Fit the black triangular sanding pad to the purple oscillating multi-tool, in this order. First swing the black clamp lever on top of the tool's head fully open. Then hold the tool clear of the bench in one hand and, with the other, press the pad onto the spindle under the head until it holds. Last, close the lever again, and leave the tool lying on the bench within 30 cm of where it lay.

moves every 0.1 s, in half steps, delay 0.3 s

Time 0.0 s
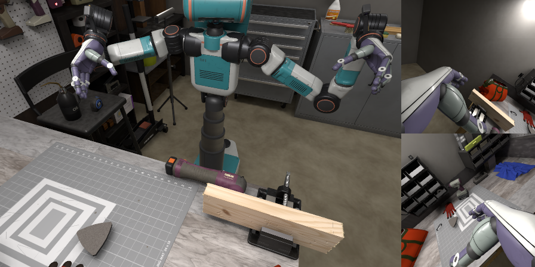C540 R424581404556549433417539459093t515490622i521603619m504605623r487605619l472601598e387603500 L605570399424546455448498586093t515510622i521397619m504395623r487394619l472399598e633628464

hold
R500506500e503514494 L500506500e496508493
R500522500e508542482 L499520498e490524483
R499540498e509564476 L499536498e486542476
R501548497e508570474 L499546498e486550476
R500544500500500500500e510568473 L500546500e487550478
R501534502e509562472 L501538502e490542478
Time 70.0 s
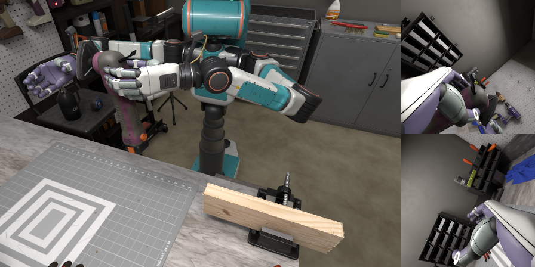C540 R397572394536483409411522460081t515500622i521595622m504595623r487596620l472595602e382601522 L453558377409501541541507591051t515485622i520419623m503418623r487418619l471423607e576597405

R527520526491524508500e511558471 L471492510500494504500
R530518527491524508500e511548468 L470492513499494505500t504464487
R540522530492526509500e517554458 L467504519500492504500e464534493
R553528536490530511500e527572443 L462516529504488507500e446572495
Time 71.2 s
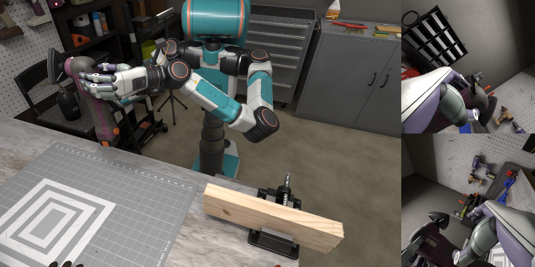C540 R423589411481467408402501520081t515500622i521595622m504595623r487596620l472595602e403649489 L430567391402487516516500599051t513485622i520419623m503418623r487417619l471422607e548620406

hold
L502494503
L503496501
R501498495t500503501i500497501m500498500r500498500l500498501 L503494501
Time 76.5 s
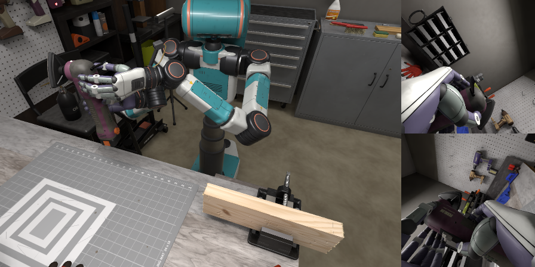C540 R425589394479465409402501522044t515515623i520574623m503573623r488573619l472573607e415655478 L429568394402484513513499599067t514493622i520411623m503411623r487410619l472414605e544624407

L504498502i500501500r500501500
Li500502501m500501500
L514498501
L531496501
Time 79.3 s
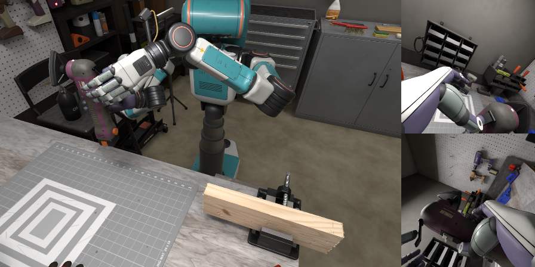C540 R425589394480465409402501521044t513515622i520574623m503574623r487574620l471574607e415655478 L438567380411543513514500599080t516500622i521406621m504405623r487404619l472405602e555592404

L490504506502500511500t501500500e497512499
L493502504501500506500t502500500
L497498506
hold
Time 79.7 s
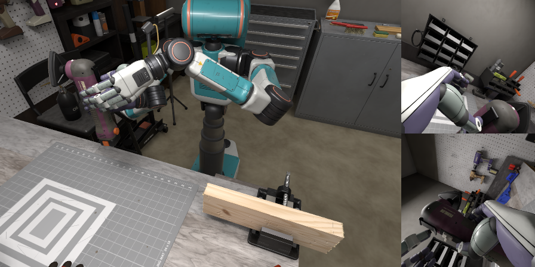C540 R425589393480465409402501521044t514515622i520574623m503574623r487573620l471573607e415655477 L435571380406531513514500599080t513500622i521406621m504405623r487404619l472405602e554599404

R503494498 Lt501500500
hold
Lt501500501
hold
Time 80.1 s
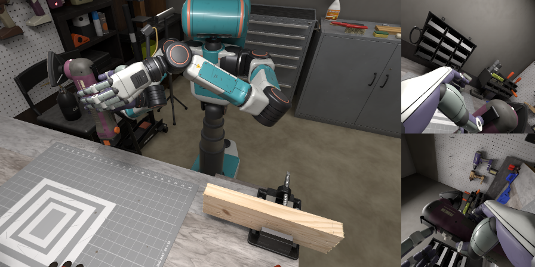C540 R425589394479465409402501522044t516516622i520575623m503574623r487573620l471572607e415655478 L434571381405529514514499599080t514500622i521406621m504405623r487404619l472405602e554600404

R501494502501500502500t503539485i500479496m502487496r500495499l502499500 L502498503
R509494499509494508500 L522496501t501499500
R518494494519486517500e472480512 L543494498t501499500
R526492489526480522500e462472515 L566492494
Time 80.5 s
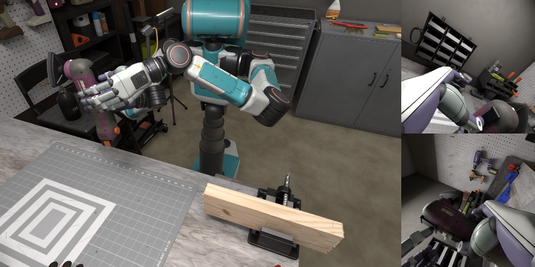C540 R425589394480465409402502521044t516516622i520575623m503574623r487573620l471572607e415655477 L434571380405529514514499599080t515501622i521406621m504405623r487404619l472405602e554600404

R530494485531476526500e461466516 L577492490498498501500t499500500
R532496484533474529500e461462516 L584494488498494501500
R535498484535474528500e463458512 L584494488500492500500
R533502485535476528500e466456508 L581496488500492500500
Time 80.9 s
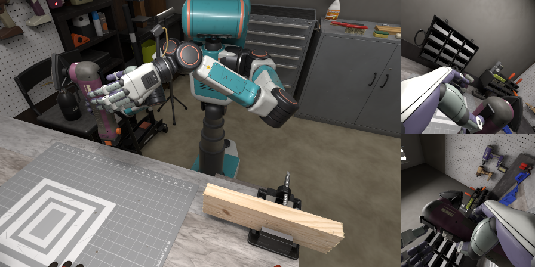C540 R429590392492476403401489511044t516516622i520575623m504574623r487573620l472573607e410652480 L442571379405529513514499599079t516500622i521406621m504405623r487404619l472405602e561601403

R532506484533476529500e469454506 L580498483500490500500
R532510484535474528500t502539485l500498500e471454505 L579498484500490500500
R532512484535474528500e476452502 L578498487500490500500
R534520483535474528500e480454498 L581500488500488500500
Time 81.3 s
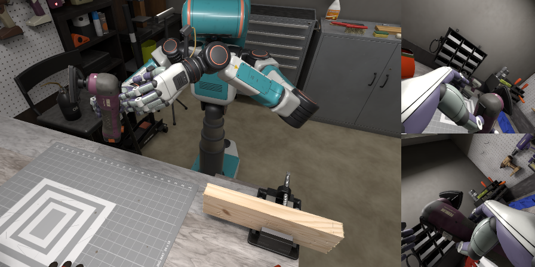C540 R437592387514502401406469486044t516516622i520575623m504574623r487573620l472573607e403643483 L461570376404528508508500600079t515500622i521406621m504405623r487404619l472405602e577602405

R533526481535476528500e484454493 L582498487500488500500
R535530480535476528500e492458486 L581500485500488500500
R536532479532474528500e495460484 L582498487500486500500
R537540481532474528500 L581498488499486498500
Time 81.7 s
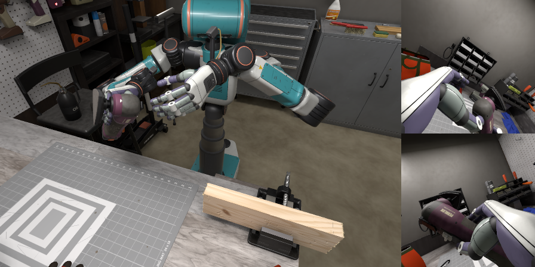C540 R445598383529533410420457458044t515515622i520575623m504574623r487573620l472573607e397634483 L478570371404528499499500600079t515500622i521406621m504405623r487404619l472405602e591603409

R536544482535474528500 L581500488499484498500
R536548479535474528500 L582500489500484500500
R536552479534476527500 L581498492500482500500e556494541
R537560481532476528500 L581498492500480500500
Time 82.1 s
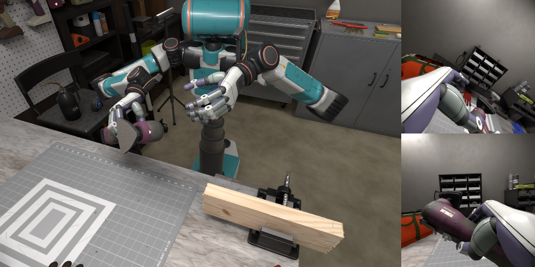C540 R453609378535561429440457433044t515515622i520575623m504574623r487573620l472573607e396626480 L496571367405528489489500599079t515500622i521406621m504405623r487404619l472405602e605604416

R536568482531476526500i501480496l499499501 L580498495500478500500
R527580487524482521500e522500474 L580500498500474500500
R517588493514490513500e513518490 L580500502500470500500
R505572501506496506500l499500500 L565498508500472500500
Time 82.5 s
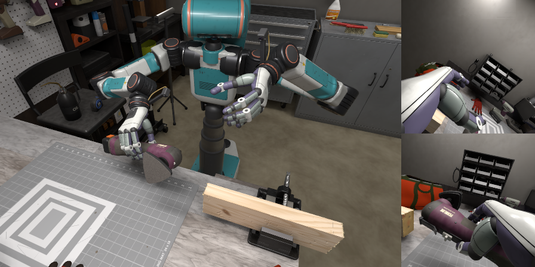C540 R461623373530584455463467413044t515515622i520575623m504574623r487573620l472573607e400621472 L514571364407528476475500597079t515500622i521406621m504405623r487404619l472405602e617603425

R502550503t501540485m500488496l500501500 L543500507500478500500
R500522500 L524500505500488500500
L511498503
L502496503
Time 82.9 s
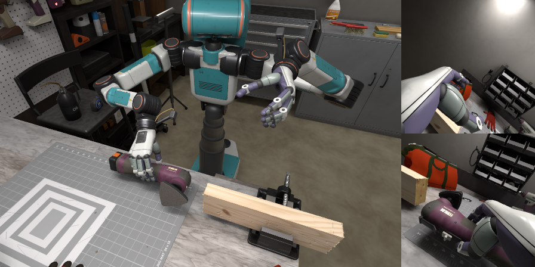C540 R465643372524592470475476406044t516515623i521575623m504573623r487573620l471574608e404624469 L531571363414528457455500589079t515500622i521406621m504405623r487404619l472405602e625603433

R500490504
hold
hold
L499498503
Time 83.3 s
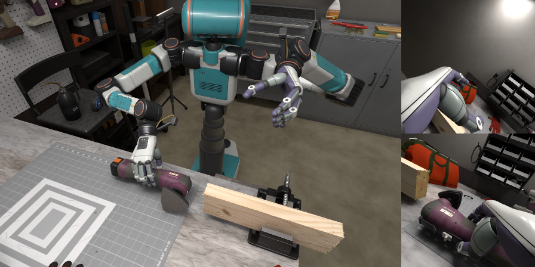C540 R465647371524592470475476406044t516515623i521575623m504574623r487573620l471576608e404627469 L535572363417528453451500587079t515500622i521406621m504405623r487404619l472405602e626602434

hold
Rt501540485i500481496m501488497l501499500
R499490503 L501500502
hold
hold
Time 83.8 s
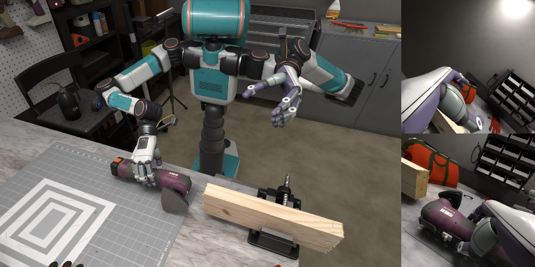C540 R465648371524592470475476406044t516515623i521575623m504574623r487573620l471576608e404627469 L534571363416528453451500587079t515500622i521406621m504405623r487404619l472405602e626602434

R500492504 L500496504
R500496504m500488496r501495499l500501500
R499500503 L501498502
R497502502 L500500500
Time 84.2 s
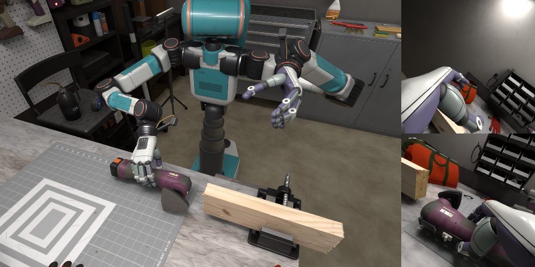C540 R465648371524592470475476406044t515515623i521575623m504574623r487573620l472576607e404627469 L534572363417528453451499587079t515500622i521406621m504405623r487404619l472405602e626603434

R498502504
R499502503 L500496504
R499504503
R500508504
